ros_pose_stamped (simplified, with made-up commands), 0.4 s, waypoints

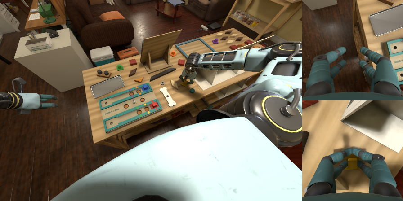R 417 -489 34, 15 -30 -94, -90 -44 0, 0, tips 19 -7 128, 19 6 128, -19 17 131, -19 -18 131. L 543 300 165, 40 -13 -90, -31 -95 0, 32, tips 19 24 131, 19 -23 131, -19 -24 131, -19 24 131. Base. Camera 111 -31 601, 43 -23 -88, -47 -88 0
right_pose: {position: {x: 0.4173, y: -0.4887, z: 0.0345}, orientation: {x: 0.837, y: -0.520, z: 0.144, w: 0.091}}
right_gripper: {position: 0.0000}
right_thumb: {thumb_x: 0.0186, thumb_y: -0.0073, thumb_z: 0.1281}
right_index: {index_x: 0.0186, index_y: 0.0059, index_z: 0.1276}
right_middle: {middle_x: -0.0186, middle_y: 0.0172, middle_z: 0.1315}
right_ring: {ring_x: -0.0186, ring_y: -0.0179, ring_z: 0.1312}
left_pose: {position: {x: 0.5427, y: 0.3000, z: 0.1652}, orientation: {x: 0.963, y: -0.156, z: 0.215, w: 0.034}}
left_gripper: {position: 0.0316}
left_thumb: {thumb_x: 0.0186, thumb_y: 0.0244, thumb_z: 0.1311}
left_index: {index_x: 0.0186, index_y: -0.0234, index_z: 0.1309}
left_middle: {middle_x: -0.0186, middle_y: -0.0239, middle_z: 0.1309}
left_ring: {ring_x: -0.0186, ring_y: 0.0239, ring_z: 0.1309}
base: {forward: 0.0000, left: 0.0000, turn_left: 0.000}

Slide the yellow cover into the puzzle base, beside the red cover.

right_pose: {position: {x: 0.4148, y: -0.4410, z: 0.0721}, orientation: {x: 0.834, y: -0.524, z: 0.149, w: 0.091}}
right_thumb: {thumb_x: 0.0186, thumb_y: -0.0080, thumb_z: 0.1285}
right_index: {index_x: 0.0186, index_y: 0.0067, index_z: 0.1277}
right_middle: {middle_x: -0.0186, middle_y: 0.0056, middle_z: 0.1277}
right_ring: {ring_x: -0.0186, ring_y: -0.0062, ring_z: 0.1274}
left_pose: {position: {x: 0.5427, y: 0.3005, z: 0.1651}, orientation: {x: 0.963, y: -0.154, z: 0.216, w: 0.034}}
left_gripper: {position: 0.0315}
left_thumb: {thumb_x: 0.0185, thumb_y: 0.0246, thumb_z: 0.1312}
left_index: {index_x: 0.0186, index_y: -0.0234, index_z: 0.1310}
left_middle: {middle_x: -0.0186, middle_y: -0.0247, middle_z: 0.1311}
left_ring: {ring_x: -0.0186, ring_y: 0.0247, ring_z: 0.1312}
base: {forward: 0.0000, left: 0.0001, turn_left: 0.000}
